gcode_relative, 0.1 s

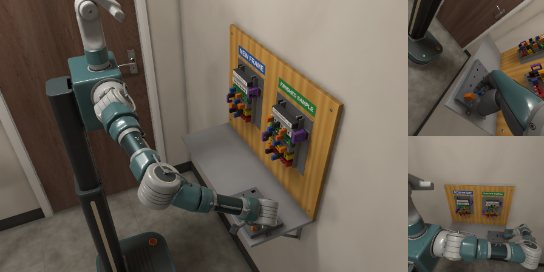R 423 -481 957, 26 2 -97, -6 100 1, 9, tips 15 30 124, 15 65 126, 7 43 74, -10 40 66, -22 39 60. Base. Camera 10 -1183 1974, 26 74 -62, 94 -35 -3

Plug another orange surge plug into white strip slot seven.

G91 G1 X0.5 Y0.1 Z-3.5 A0.0 B0.0 C0.0 S9.5
